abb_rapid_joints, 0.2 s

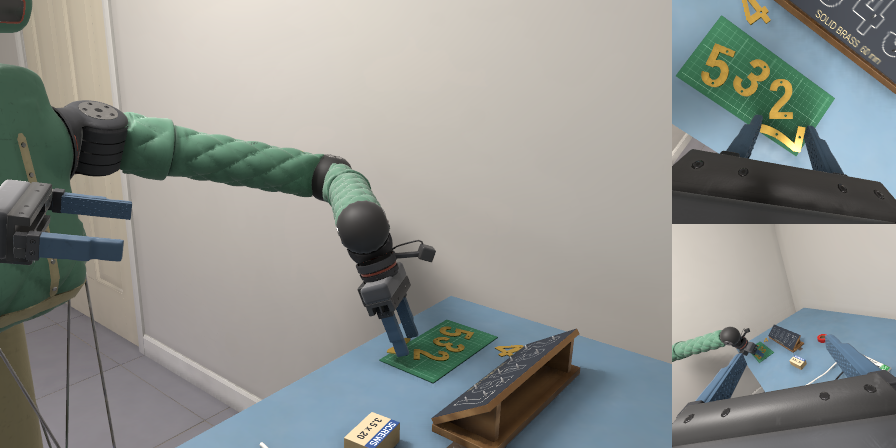R joints 30 33 -4 139 -119 70 12, 647 -175 1155, 69 70 -19, 70 -71 -7, 110. L joints 66 55 -71 114 56 -86 -113, 779 286 853, 37 8 -93, 20 -98 0, 59. Torso joints 600. Camera 1176 -594 1349, -50 82 -29, 86 52 -1
T_ROB_R: MoveAbsJ [30.3,33.4,-4.2,139.3,-119.2,70.0,12.3], vmax, fine, tool0;
T_ROB_R: g_MoveTo 110.0;
T_ROB_L: MoveAbsJ [65.8,54.7,-70.9,113.7,56.1,-85.9,-112.5], vmax, fine, tool0;
T_ROB_L: g_MoveTo 59.2;
Set_torso [599.9];

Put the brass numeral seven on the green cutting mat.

T_ROB_L: MoveAbsJ [65.2,54.6,-71.2,113.4,55.5,-85.2,-112.4], vmax, fine, tool0;
T_ROB_L: g_MoveTo 54.3;
